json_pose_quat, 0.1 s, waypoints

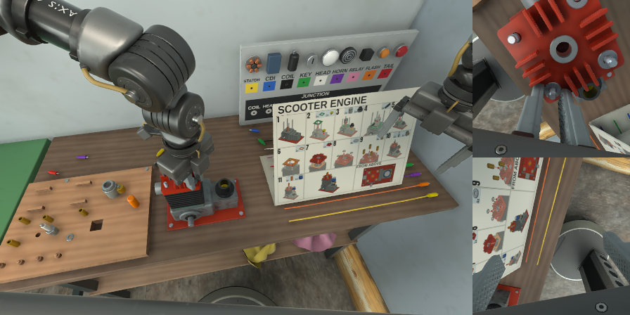R 428 -341 266, 0 0 -100, -76 -65 0, 110. L 390 113 170, 0 0 -100, 85 -53 0, 18. Base. Camera 125 3 607, 61 3 -79, 5 -100 0
{"right": {"position": [0.428, -0.341, 0.266], "rotation": [0.001, 0.909, -0.417, 0.000], "gripper": 0.110}, "left": {"position": [0.390, 0.113, 0.170], "rotation": [0.001, 0.875, 0.483, 0.000], "gripper": 0.018}, "base": [0.000, 0.000, 0.000]}

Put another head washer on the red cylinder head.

{"right": {"rotation": [0.001, 0.909, -0.417, 0.002]}, "left": {"gripper": 0.023}, "base": [0.001, 0.000, 0.000]}
